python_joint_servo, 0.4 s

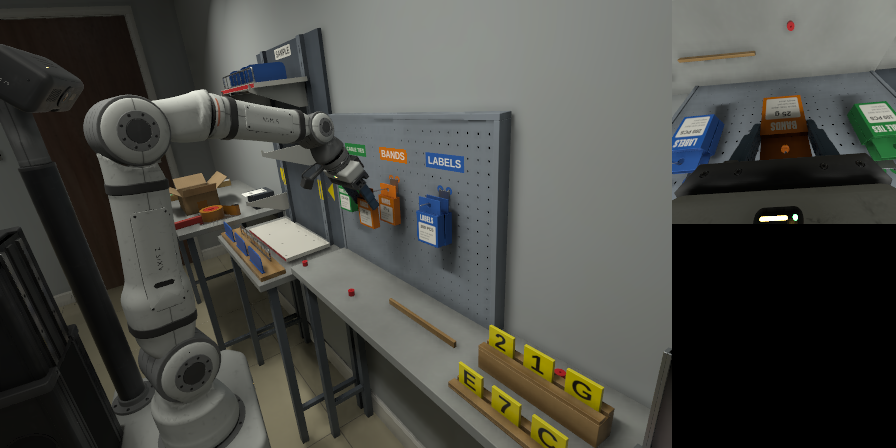R joints -23 0 106 -11 46 21, 540 173 265, 50 7 -86, -14 99 0, 63. Torso joints 330. Base. Camera 170 -624 543, 32 88 -35, 92 -38 -13
arm.servo_j([-0.404, -0.006, 1.846, -0.185, 0.800, 0.362])
arm.gripper.move(0.063)
torso.move(0.330)
base.move(0.000, 0.000, 0.000)

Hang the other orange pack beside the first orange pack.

arm.servo_j([-0.378, 0.077, 1.760, -0.161, 0.803, 0.333])
arm.gripper.move(0.061)
